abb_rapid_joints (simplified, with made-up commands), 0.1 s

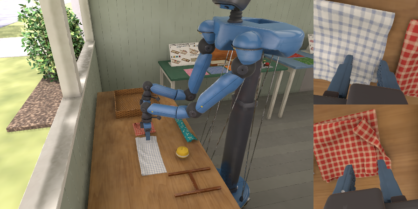R joints 11 9 102 7 -104 -9, 506 -270 91, 14 9 -99, 1 -100 -9, 40. L joints -34 31 57 -1 -89 31, 523 -81 26, 0 3 -100, -6 -100 -3, 43. Torso joints 723. Base. Camera 700 1114 929, -18 -86 -48, -98 21 -2
T_ROB_R: MoveAbsJ [10.8,8.8,101.8,6.9,-103.6,-9.0], v10, fine, tool0;
T_ROB_R: g_MoveTo 39.7;
T_ROB_L: MoveAbsJ [-34.5,31.4,56.9,-1.5,-89.2,31.0], v10, fine, tool0;
T_ROB_L: g_MoveTo 42.9;
Set_torso [722.9];
Set_base [0.0,0.0,0.0];

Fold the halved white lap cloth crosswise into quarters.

T_ROB_L: MoveAbsJ [-34.5,31.3,56.7,-1.5,-89.0,31.0], v10, fine, tool0;
Set_base [-0.1,-0.2,0.0];
